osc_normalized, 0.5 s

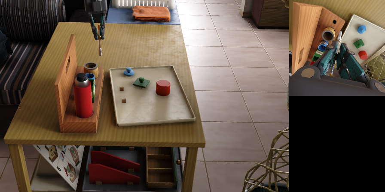R 914 -101 221, -12 20 -97, -91 -42 3, 10. Camera 502 1185 838, 14 -82 -56, -98 -19 3

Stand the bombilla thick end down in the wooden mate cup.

[0.254, -0.194, -0.208, 0.462, 0.189, 0.002, 1.00]
